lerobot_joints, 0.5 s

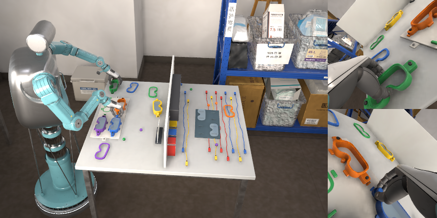R joints 21 1 -47 91 -17 -80 56, 451 -17 40, 1 1 -100, 99 -13 1, 12, tips 15 31 124, 21 57 125, 4 59 125. L joints 48 57 -72 70 85 -26 -16, 516 399 25, 0 0 -100, -93 36 0, 41, tips 15 -18 124, 21 -74 125, 4 -74 125. Torso joints 387. Base. Camera 195 -1877 1483, 24 76 -60, 95 -30 1
{"right_j1.pos": 21.4, "right_j2.pos": 1.0, "right_j3.pos": -47.3, "right_j4.pos": 90.8, "right_j5.pos": -17.0, "right_j6.pos": -79.5, "right_j7.pos": 56.2, "right_grip.pos": 12, "right_thumb_x.pos": 14.8, "right_thumb_y.pos": 31.3, "right_thumb_z.pos": 124.2, "right_index_x.pos": 21.5, "right_index_y.pos": 57.4, "right_index_z.pos": 125.4, "right_middle_x.pos": 3.6, "right_middle_y.pos": 58.6, "right_middle_z.pos": 125.2, "left_j1.pos": 48.3, "left_j2.pos": 56.9, "left_j3.pos": -72.2, "left_j4.pos": 69.8, "left_j5.pos": 84.8, "left_j6.pos": -25.6, "left_j7.pos": -16.3, "left_grip.pos": 43, "left_thumb_x.pos": 15.3, "left_thumb_y.pos": -18.0, "left_thumb_z.pos": 124.4, "left_index_x.pos": 21.1, "left_index_y.pos": -74.0, "left_index_z.pos": 125.1, "left_middle_x.pos": 4.0, "left_middle_y.pos": -74.2, "left_middle_z.pos": 125.2, "t1.pos": 387.4, "forward.pos": 0.0, "left.pos": 0.0, "turn_left.pos": 0.0}

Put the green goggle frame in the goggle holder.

{"right_j1.pos": 21.4, "right_j2.pos": 1.0, "right_j3.pos": -47.2, "right_j4.pos": 90.8, "right_j5.pos": -17.0, "right_j6.pos": -79.5, "right_j7.pos": 56.2, "right_grip.pos": 15, "right_thumb_x.pos": 15.0, "right_thumb_y.pos": 29.5, "right_thumb_z.pos": 124.3, "right_index_x.pos": 21.6, "right_index_y.pos": 58.9, "right_index_z.pos": 125.5, "right_middle_x.pos": 3.6, "right_middle_y.pos": 60.1, "right_middle_z.pos": 125.2, "left_j1.pos": 48.3, "left_j2.pos": 56.9, "left_j3.pos": -72.2, "left_j4.pos": 69.8, "left_j5.pos": 84.9, "left_j6.pos": -25.6, "left_j7.pos": -16.3, "left_grip.pos": 27, "left_thumb_x.pos": 16.1, "left_thumb_y.pos": -26.2, "left_thumb_z.pos": 123.4, "left_index_x.pos": 21.0, "left_index_y.pos": -69.4, "left_index_z.pos": 124.3, "left_middle_x.pos": 4.0, "left_middle_y.pos": -70.8, "left_middle_z.pos": 124.4, "t1.pos": 387.4, "forward.pos": -0.1, "left.pos": -0.1, "turn_left.pos": 0.0}
